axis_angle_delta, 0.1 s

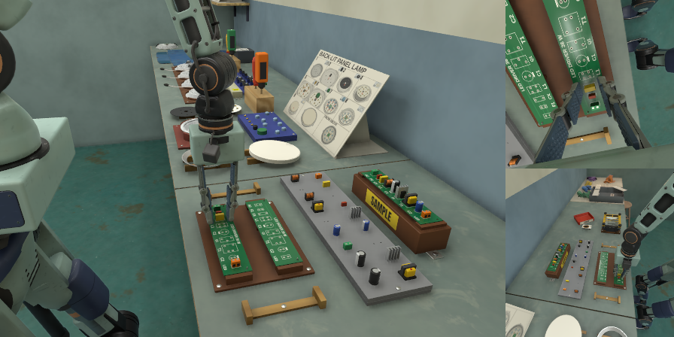R 374 64 43, 0 0 -100, -100 -4 0, 32. Base. Camera 305 -591 467, 18 88 -45, 98 -20 0

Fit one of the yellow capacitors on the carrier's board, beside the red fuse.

position: 0.0 0.0 0.2; rotation: 0.11 -0.21 0.97 0.2; gripper: 3.2
base: 0.0 0.0 0.0
